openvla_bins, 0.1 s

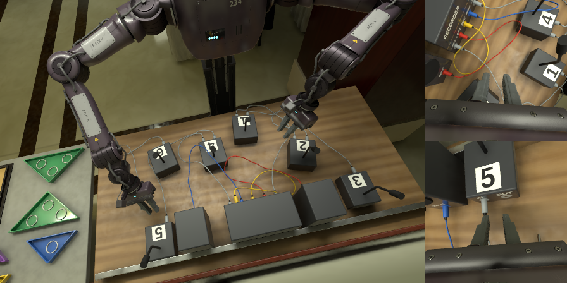R -230 262 908, 41 76 50, -91 33 24, 23. L 249 -34 829, -27 62 74, -48 -75 45, 22. Base. Camera 976, -9 -46 -88

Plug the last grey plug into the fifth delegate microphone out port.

113 119 136 125 117 134 52 128 128 128 128 128 128 52 128 128 128
